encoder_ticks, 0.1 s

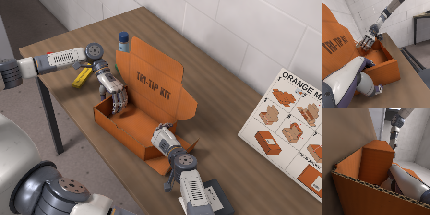R joints 46 69 -72 110 156 -10 -153, 553 -203 868, 84 22 -50, -14 97 19, 0, tips 9 42 122, 21 52 125, 5 54 124, -13 55 123, -28 50 109. L joints 62 24 -64 63 117 -82 -61, 543 50 853, -35 -24 -90, 5 96 -27, 39, tips 13 -18 124, 21 -73 126, 4 -73 125, -12 -73 121, -25 -83 108. Torso joints 644. Base. Camera -109 -531 1798, 60 33 -73, 54 -84 7
2575,2838,1231,3300,3823,1931,311,0,9,42,122,21,52,125,5,54,124,-13,55,123,-28,50,109,2755,2326,1323,2760,3382,1118,1353,39,13,-18,124,21,-73,126,4,-73,125,-12,-73,121,-25,-83,108,644,0,0,2048

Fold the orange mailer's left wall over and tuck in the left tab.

2508,2812,1291,3275,3834,1918,249,0,20,80,99,19,29,113,5,42,118,-12,47,119,-28,49,109,2764,2319,1333,2742,3399,1093,1377,38,15,-20,124,21,-73,126,4,-73,125,-12,-73,121,-24,-82,108,643,0,0,2048
